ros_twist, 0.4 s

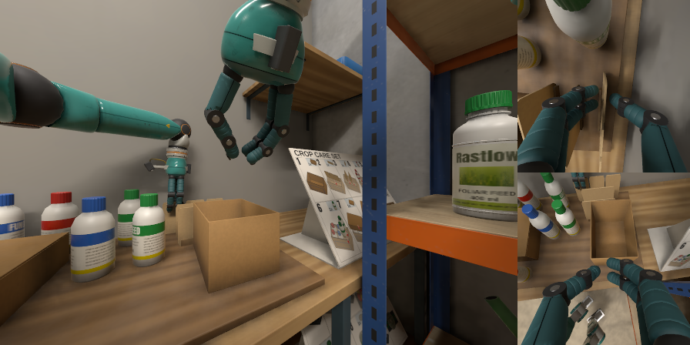R 394 147 230, 37 44 -82, 77 -64 0, 8, tips 0 -13 145, 12 12 147, -12 12 147. L 571 481 95, -6 3 -100, 60 80 -1, 15, tips 0 17 145, 12 -15 147, -12 -15 147. Base. Head 23 0. Camera 183 35 198, 92 39 0, 39 -92 0

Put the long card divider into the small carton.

right_twist: {linear: {x: 0.000, y: 0.000, z: 0.000}, angular: {x: 0.00, y: 0.00, z: 0.00}}
right_gripper: {position: 0.008}
right_thumb: {thumb_x: 0.000, thumb_y: 0.000, thumb_z: 0.000}
right_index: {index_x: 0.000, index_y: 0.000, index_z: 0.000}
right_middle: {middle_x: 0.000, middle_y: 0.000, middle_z: 0.000}
left_twist: {linear: {x: 0.006, y: -0.002, z: 0.000}, angular: {x: 0.00, y: 0.00, z: 0.00}}
left_gripper: {position: 0.009}
left_thumb: {thumb_x: 0.000, thumb_y: -0.010, thumb_z: -0.001}
left_index: {index_x: 0.000, index_y: 0.013, index_z: 0.000}
left_middle: {middle_x: 0.000, middle_y: 0.013, middle_z: 0.000}
cmd_vel: {linear: {x: 0.000, y: 0.000}, angular: {z: 0.000}}
head: {pan: 0.00, tilt: 0.00}
